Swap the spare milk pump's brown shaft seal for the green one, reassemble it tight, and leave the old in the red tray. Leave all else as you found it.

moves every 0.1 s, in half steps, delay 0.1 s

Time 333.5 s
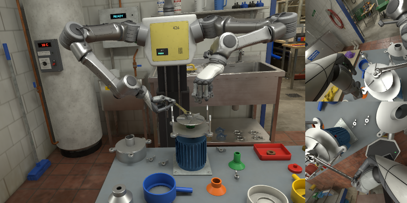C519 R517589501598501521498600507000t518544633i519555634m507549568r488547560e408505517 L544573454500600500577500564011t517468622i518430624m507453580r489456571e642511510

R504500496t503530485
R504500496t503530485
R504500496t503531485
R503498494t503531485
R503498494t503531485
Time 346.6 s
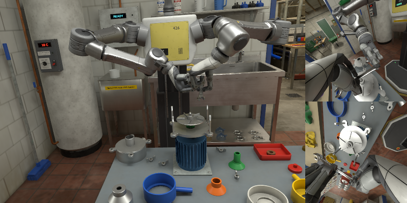C519 R546563480594501465501600506000t517543634i518556634m507549568r488547560e418512511 L543564461504598517597500477000t518461623i519438623m507451567r489453560e629516501

Rt500500499i500500499
Rt500499500i500500499 Lt500493497i501506498
Rt499494500i500504499m500500501r500499501 Lt500492497i501507497
Rt498489500i499511500m500498504r500498505 Lt500492497i501508497m500499499r500499499
Rt497486501i498515501m500497506r501497507
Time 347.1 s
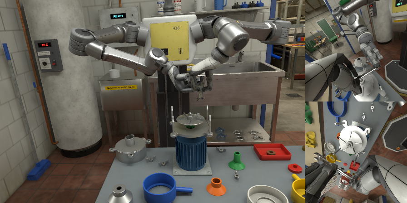C519 R546563480594501465501600505000t517540633i518559634m507549568r488547560e418512511 L543564461504598517597500477000t518461622i519438624m507452569r489454562e629516501

Rt499492500i499510501m499500506r501498507
Rt499498501i499503501m500500504r500499506
Rt500501500r500500504
Rm500500502 Lt500493497i501508495m500500499r500500499
Ri500499500m500500502 Lt500493497
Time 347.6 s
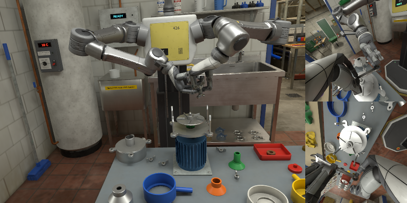C519 R546563480594501465501600505014t515529634i516572635m507547575r489544570e418512511 L543564461504598517597500477000t518460622i519438625m507451568r489453561e629516501

R492498505m499500502 Lt500493497
R483498510m500500502 Lt500493498
R467500515m500500502 Lt500493498
R450498521m500500502 Lt500493498
R442494520504504498500m500500502 Lt500493497
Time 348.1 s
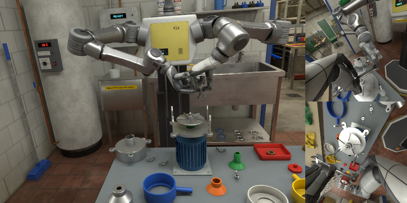C519 R543563482594501465501600505013t515530634i516572635m507546578r489544571e415511513 L543564461504598517597500477000t518460622i519437624m507451567r489453560e629516501

R441490512510512497500 Lt500493497
R451482493520526494500m500501501 Lt500493497
R463474471531542491500 Lt500493498
R474468458539550486500 Lt500493498
R477464450541556486500e502494498 Lt500493498
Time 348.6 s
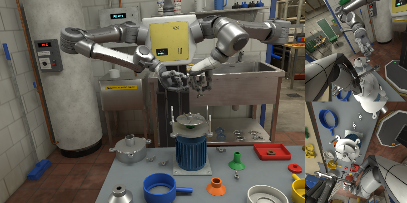C519 R529560480586503449507598518014t515530634i516572635m507547580r489544571e404509520 L543564461504598517597500477000t518460622i519437624m507451567r489453560e629516501

R479462450543556486500e507486491 Lt500493497
R479460450543556486500 Lt500493497i502509496
R479458448543558486500 Lt500493497
R477462446543558488500 Lt500493498
R479460446543556488500 Lt499494497
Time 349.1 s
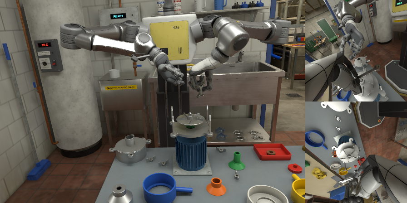C519 R522551465553520418535583543014t515530634i516572635m507547580r489544571e406504518 L543564461504598517597500477000t518460622i519437625m507451567r489453560e629516501

R479460444543556488500 Lt499494497
R479458444543558486500 Lt499494497
R478456442543558486500 Lt499494498
R481460448541556486500 Lt499494498
R482466458539556484500 Lt499494498
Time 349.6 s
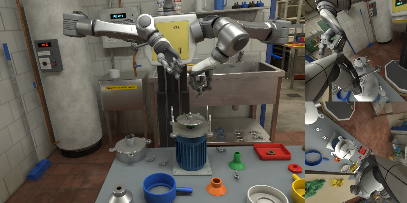C519 R515543450514550414567559545014t515530634i516572635m507547580r489544571e413492515 L543564461504598517597500477000t518460621i519438625m507451567r489453560e629516501

R486474475536558478500 Lt499494498
R489482491532558475500 Lt499494498
R490486503530560473500 Lt499494498
R491488507527560471500 Lt499494498i501509495
R493488509527560471500 L488498501498496500500t499494498
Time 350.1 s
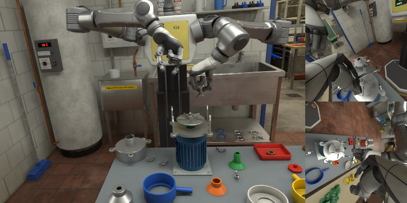C519 R511538444487575435593532518014t515530634i516572635m507547580r489544571e418489512 L543564461504598517597500477000t518460622i519438625m507451567r489453560e630516502

R493490507527560471500e500504500 L470500499498490500500t499494498
R491488507527560471500e496502502 L441508496498480500500t500493498
R489490507527560469500e494506503 L415518492500468500500t500494498
R489490507527560469500 L395528490500454500500t499494498
R487492507529560471500 L388536489498444500500t499494498
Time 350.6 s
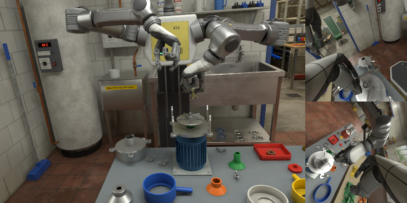C519 R508536447482592466595508471014t515530634i516572635m507547580r489544571e417490513 L532566459502598517600500491000t518460622i519438624m507451567r489453560e625517499

R487490507527558471500 L388540489498438500500t499493498
R489492507527556471500 L390546488498434500500t499493498
R491492507522548478500 L393552490496432502500t499494498
R492494505517534484500 L395556492496432502500t499494498
R496496504509520491500 L397562494496432502500t499494498
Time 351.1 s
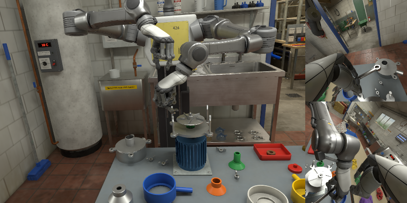C519 R506535449496600496571500429014t515530634i516572635m507547580r489544571e414492514 L504577455494598516590498543000t518460622i519438624m507451567r489453560e611523494

L401566491496434502500t499494498
L425552495496450502500t499494498
L464526499496474502500t499494498
Lt499494498
L504500504t499494498
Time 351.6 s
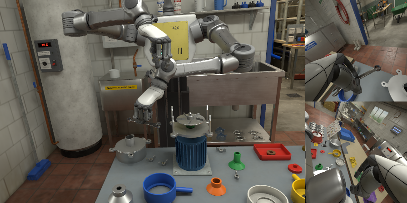C519 R505534449500600500564500423014t515530634i516572635m507547580r489544571e413492515 L483590453487599511562500578000t518460622i519438624m507451567r489453560e592540494

Lt499494498
Lt499494498
L492506501500494500500t499494498
L466536497500476500500t499494498
L441570496500460500500t499494498
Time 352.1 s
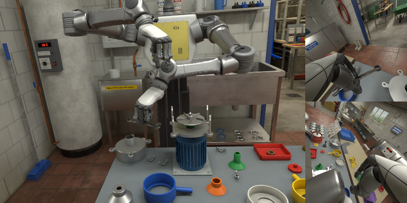C519 R506534449500600500564500423014t515530634i516572635m507547580r489544571e413492515 L483591453486599510560501580000t518460622i519438624m507451567r489453560e592541494

L439596496500456500500t499494498
L451606497498464500500t499494498e417568536
L472614499498478500500t499494498
R504498504 L490616501498488500500t499494498
L500618502t499494498
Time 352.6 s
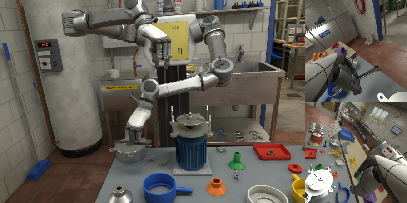C519 R505534449500600500564500423014t515530634i516572635m507547580r489544571e413492515 L471615451484598506535500594000t518460622i519438624m507451567r489453560e572557502

L502616502t499494498e464548540
L504602502t499494498e465536533
L504584502t499494498
L504560502t499494498
L502540502t499494498i502509494
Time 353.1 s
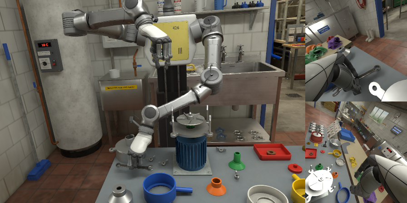C519 R505534449500600500564500423014t515530634i516572635m507547580r489544571e413492515 L470642451484599506533500595000t518460622i519438624m507451567r489453560e564569511

L504522502t498494498
L502512502t499494498
L504504502t499493498i502509496
Lt499493498i501506498
Lt499495498i501504498m500501502r500501502
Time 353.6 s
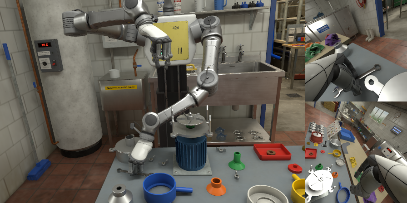C519 R505534450500600500564500423014t515530634i516572635m507547580r489544571e413492515 L470648451484599505533500595001t518462623i519439623m507451567r489453560e561571514

Lt499495498m500501503r500501503
Lt499495498m500501504
Lt498495498r500501502
R504498504 Lt498495499
R506498503 Lt498495499i500504499
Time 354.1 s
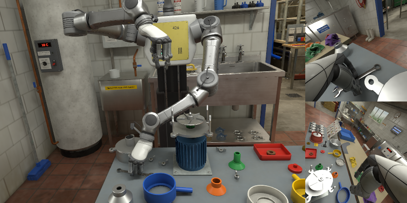C519 R505534450500600500564500423014t515530634i516572635m507547580r489544571e413492515 L470648451484599505533500595000t518462622i520439623m507453571r489455563e561572514

Lt499495499m500500501
Lt499494498
Lt499494498
Lt499494498r500500501
Rt500498501i500503501m500500502 Lt499494498
Rt498490502i500513502m499501514 Lt499494498
Rt496476502i504527502m498516538 Lt499494498
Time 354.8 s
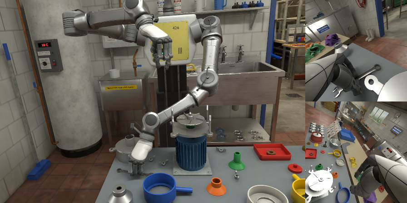C519 R506534450500600500564500423014t515529634i516573636m507547580r489544571e414492515 L470648451484599505533500595000t518462623i519439623m507453572r489455564e561571514

Rt495467499i507529500m498543549 Lt499494498
Rt496471497i507525497m500560538 Lt499494498
Ri506515497m502546516 Lt499494498
Rm502526502 Lt499494498
Lt499494498
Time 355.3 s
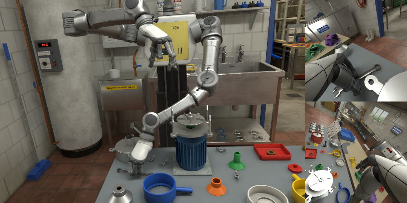C519 R506534450500600500564500423098t509492634i524610635m506603636r489544571e414492515 L470648451484598505533500595000t518462623i519439623m507453572r489455565e561571514

Rt500501500i500499500m501500500 Lt499494498
Rt501505501i500495501m500494500 Lt499497499i500502499
Rt501508500i500493500m500490500 Lt500501500i500500501
Rt502510500i500491500m500489500 Li500499500
Rt502510500i500490500m500489500 Lt500501500
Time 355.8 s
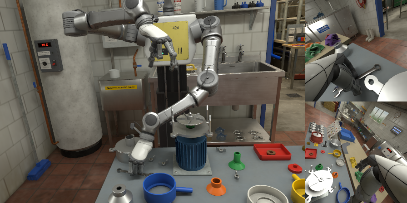C519 R506534450500600500564500423095t510495634i526607636m507605635r489544571e414492515 L470648451484599505533500595000t518462623i519439623m507453572r489455565e561572514

Rt502510500i500490500m500489500 Lt500501500i500498500
R502498502t502511500i500490500m500489500 Lt500502500i500498500
Rt502511500i500490500m500489500 L502498502t499506500i499494500m500500501r500500501
Rt502511500i500489500m500489500 Lm500500504r500501503
Rt502511500i500489500m500489500 Lm500500505r500501505
